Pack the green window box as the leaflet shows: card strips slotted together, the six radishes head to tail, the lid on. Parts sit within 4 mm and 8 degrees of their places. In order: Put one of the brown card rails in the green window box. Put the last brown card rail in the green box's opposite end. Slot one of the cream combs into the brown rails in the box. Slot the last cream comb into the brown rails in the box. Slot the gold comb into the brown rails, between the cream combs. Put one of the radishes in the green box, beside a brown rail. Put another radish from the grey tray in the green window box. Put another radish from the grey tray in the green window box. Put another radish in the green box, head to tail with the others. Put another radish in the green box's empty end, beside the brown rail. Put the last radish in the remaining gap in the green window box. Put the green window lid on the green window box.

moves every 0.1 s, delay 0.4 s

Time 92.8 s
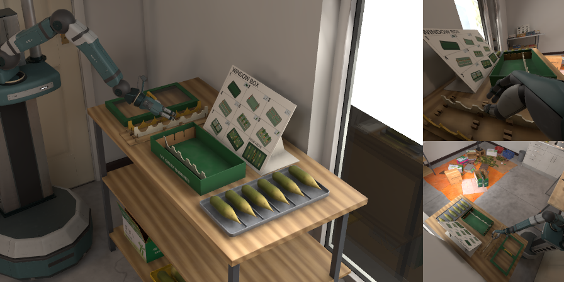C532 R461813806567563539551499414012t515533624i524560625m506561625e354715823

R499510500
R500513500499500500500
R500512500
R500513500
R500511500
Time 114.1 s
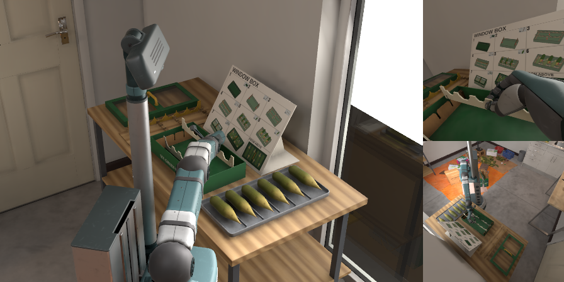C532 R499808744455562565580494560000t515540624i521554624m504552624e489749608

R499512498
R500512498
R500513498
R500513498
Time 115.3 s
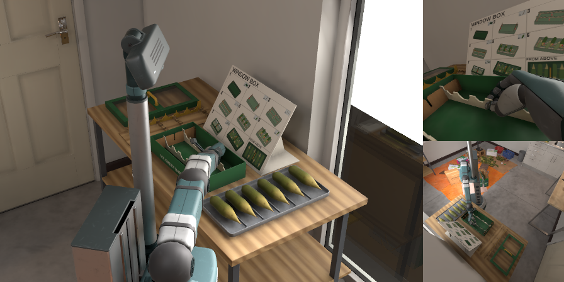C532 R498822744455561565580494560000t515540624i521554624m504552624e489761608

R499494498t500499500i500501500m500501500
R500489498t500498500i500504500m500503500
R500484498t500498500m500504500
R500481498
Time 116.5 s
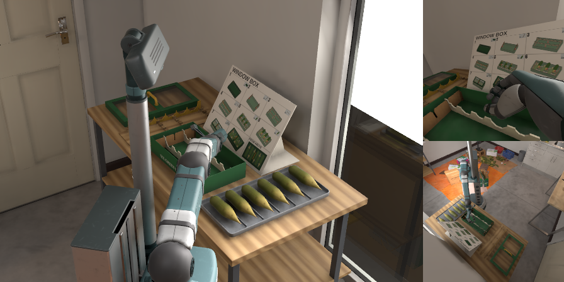C532 R502805741460567562577488563010t515534624i523559625m505559625e490745607

R534497469488486472500
R535498469488486473500
R534498469487485474500
R535498469486485474500
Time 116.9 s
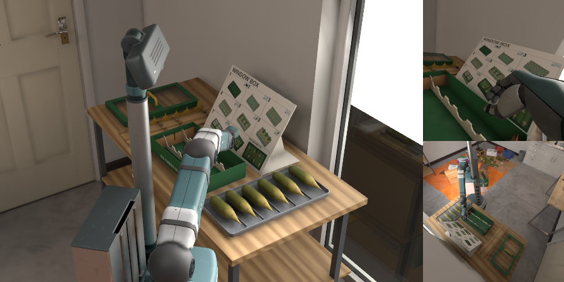C532 R517802728482587546556471578012t515533624i523560625m506560625e495730602

R535498469486484475500
R535499468486484475500
R535499468486483476500
R535500468486483477500
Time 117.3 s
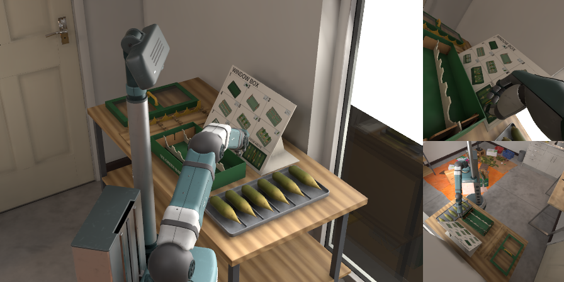C532 R532802715510595528526470592012t515533624i523561625m506561625e499721596

R532500472488485481500
R525500477490488485500
R515499486494493492500
hold
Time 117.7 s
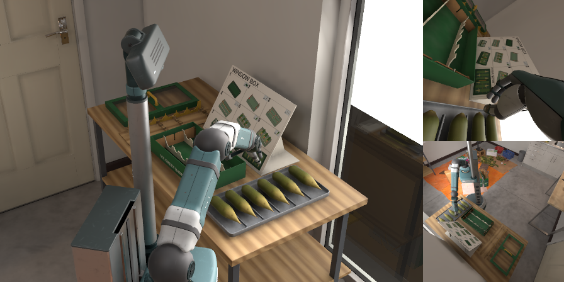C532 R548801702539591515495486599012t515533624i523561625m506561625e503716592

hold
R501500499500500500500
hold
hold
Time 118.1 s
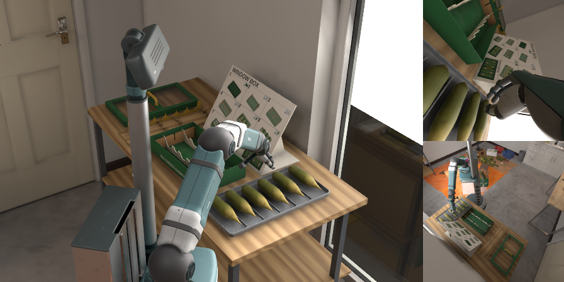C532 R556801694553584511480500598012t515533624i523561625m506561625e506713588

B497500497
B492500492
B485500485
B479500479
R500500498 B473501473
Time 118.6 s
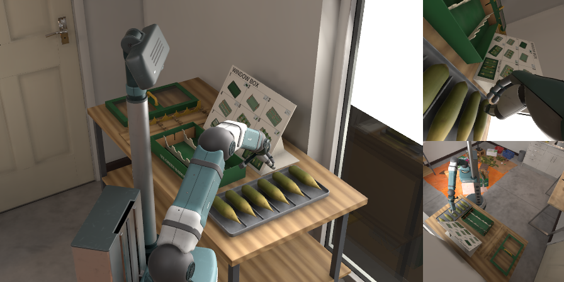C532 R557801694553584511479500598012t515533624i523561625m506561625e506713588

B468501467
R501500498 B463501462
B458502457
B452502451
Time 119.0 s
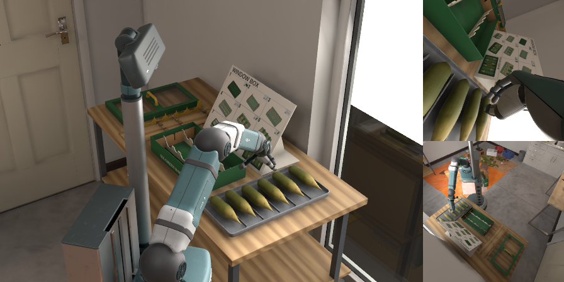C532 R558801692554584509483500599012t515533624i523561625m506561625e503713588

R501499498 B447503447
B443503443
R500499498 B440503438
B436504435
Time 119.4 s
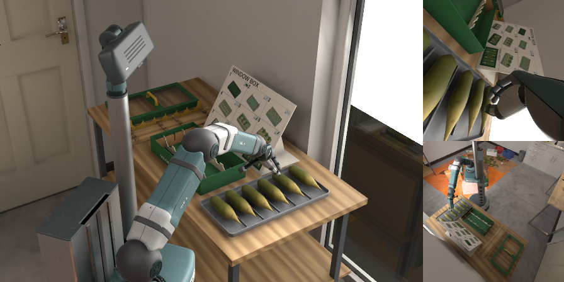C532 R562801682554584502496500600012t515533624i523561625m506561625e495713587

R501503502 B433504431
B430505429
B428505427
B426505425
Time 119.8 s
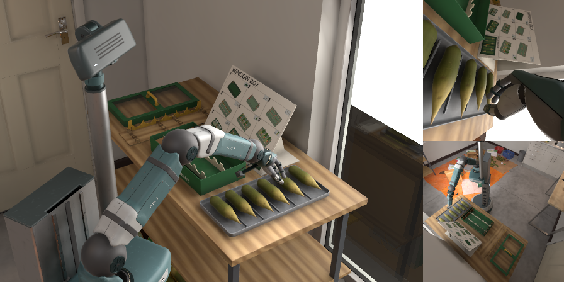C532 R563801669554584492514500599012t515533624i523561625m506561625e482714588

B425505425
B424506423
B424506423
B425506425
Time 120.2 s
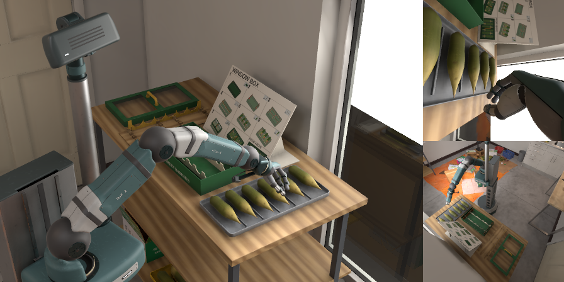C532 R563801654551584481535500594012t515533624i523561625m506561625e467714591

B426506426
B427506427
B429505429
B431505431
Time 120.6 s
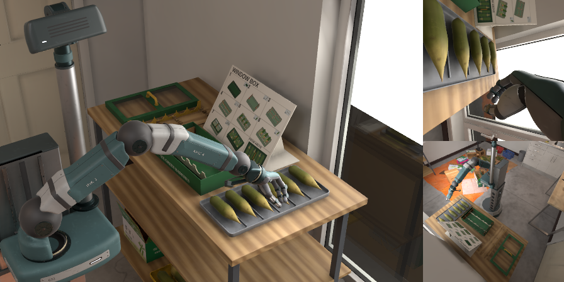C532 R559801638545584470555500583012t515533624i523561625m506561625e451714599

B434505433
B436505436
B440504441
B444504446
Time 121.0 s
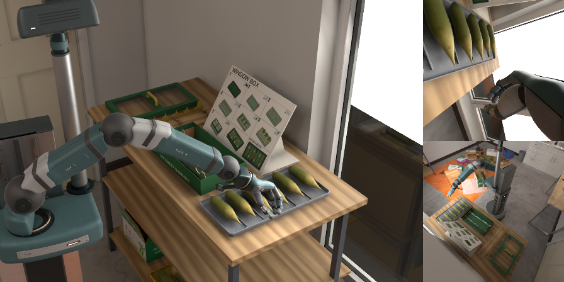C532 R551801624538584461572500569012t515533624i523561625m506561625e437714610

B449503450
B453503455
R500500500 B459503461
R500500500 B464502466
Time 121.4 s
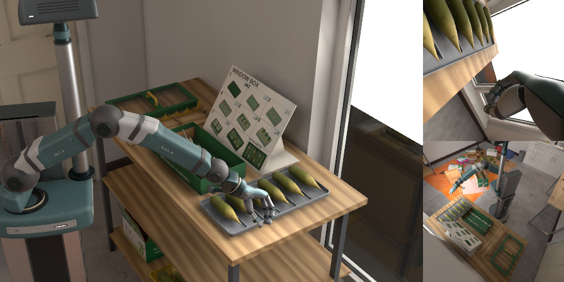C532 R543801613529584454584500554012t515533624i523561625m506561625e428714622

B469502474
R500500500 B474501480
R500500500 B480501486
R501500501 B487501492
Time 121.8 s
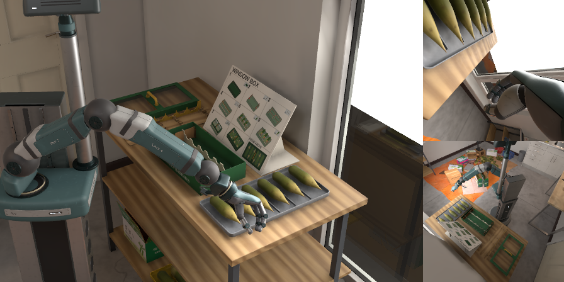C532 R535801605522584450591500541012t515533624i523561625m506561625e422714631

B493501495
B499501500
B503501504
B505501508
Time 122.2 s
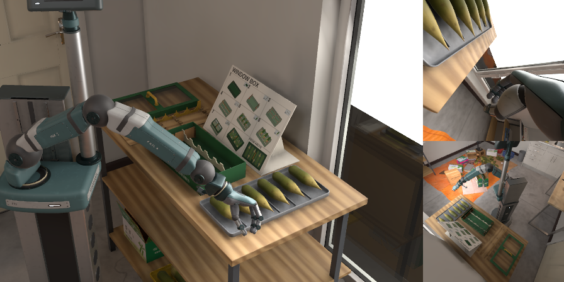C532 R531801604519584449594500535012t515533624i523561625m506561625e420714637

B507501513
B510501520
R500500501 B513501527
B515501532
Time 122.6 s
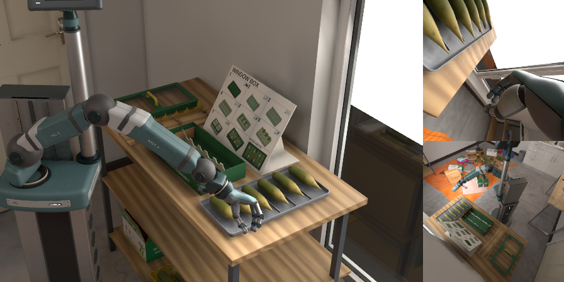C532 R532801607520584449593500537012t515533624i523561625m506561625e420714639

B517501537
B519501543
B521501549
R500500501 B523502554
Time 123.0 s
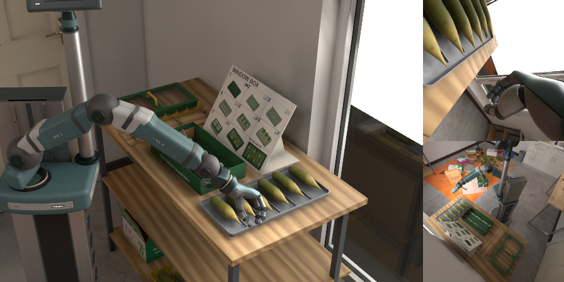C532 R536801615523584451590500543012t515533624i523561625m506561625e422714640

B525502557
B527502560
B529502562
B530502567
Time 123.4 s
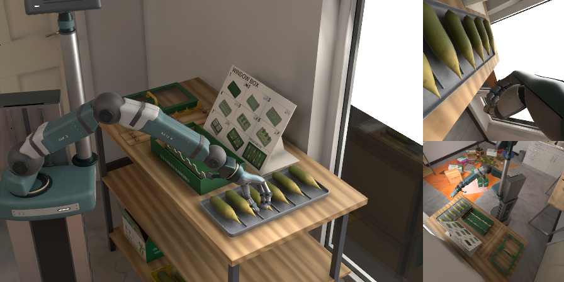C532 R543801636531584455582500557012t515533624i523561625m506561625e426714642

B531502570
B532502573
R499499501 B533502576
B534502579
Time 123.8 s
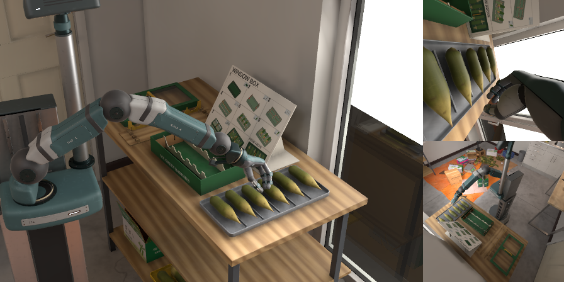C532 R547801663539584462569500572012t515533624i523561625m506561625e431714645

B535502581
B535502583
B535503584
B535503585
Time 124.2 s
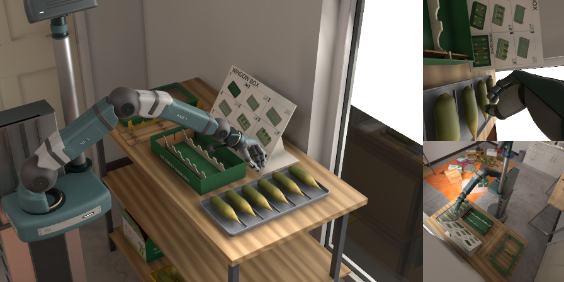C532 R545801695547584473550500586012t515533624i523561625m506561625e436714650

B535503584
B534503582
B534502581
B533502579
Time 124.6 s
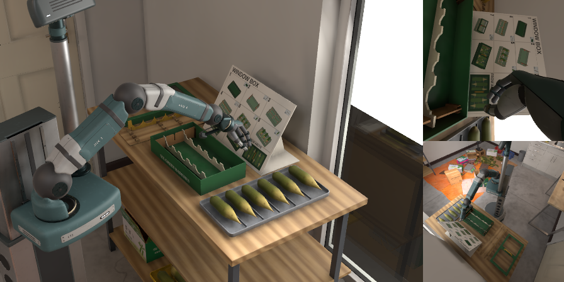C532 R536801724552584484530500595012t515533624i523561625m506561625e440714657

B532502578
B531502576
B530502572
R500500500 B529502569
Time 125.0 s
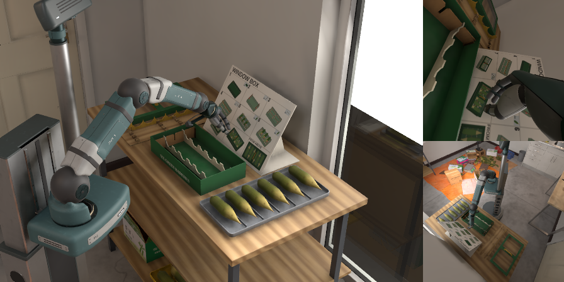C532 R515801757554584499502500600012t515533624i523561625m506561625e442714665

R500500500 B527502565
B525502560
B523502555
B521501551
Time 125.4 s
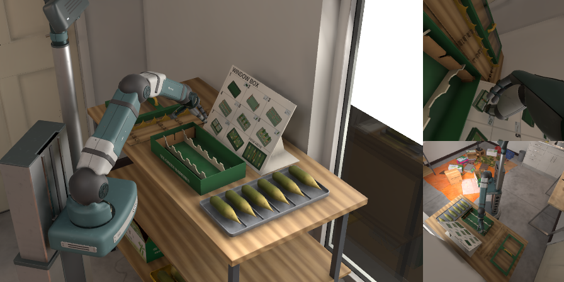C532 R493801778553584511479500598012t515533624i523561625m506561625e442714672

R500500500 B519501545
B517501541
R500500499 B514501536
B512501530
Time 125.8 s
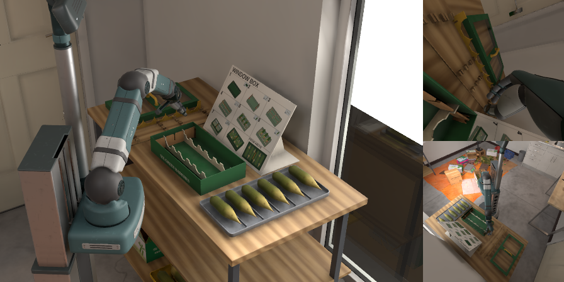C532 R472801791550584520462500592012t515533624i523561625m506561625e441714678

R500499500 B509501524
B507501518
R502500499 B504501512
R501500499
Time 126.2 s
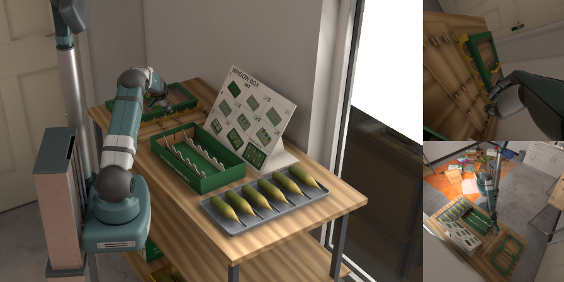C532 R458801796548584526452500588012t515533624i523561625m506561625e440714681

hold
hold
R501505510 B500500500
R503512522
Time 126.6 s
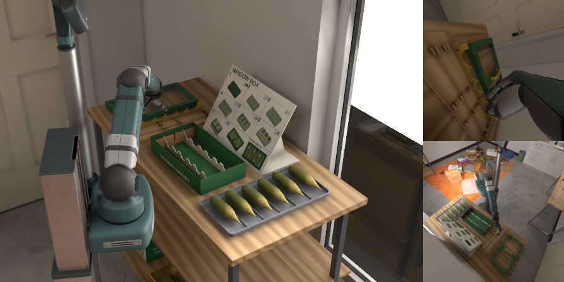C532 R453801798547584528448500585012t515533624i523561625m506561625e440714683

R504519533501499499500
R504522539
R504519536
R503515528501499499500
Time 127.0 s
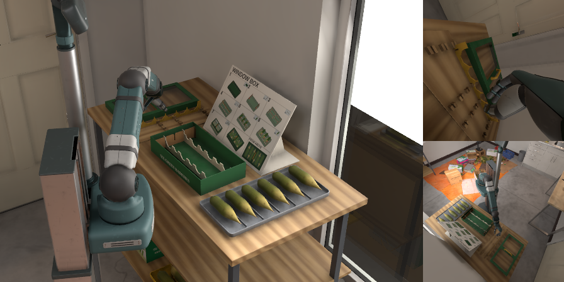C532 R453803801547584528448500586012t515533624i523561625m506561625e440715684

R501508515
R500502505
R500499500501500500500
hold
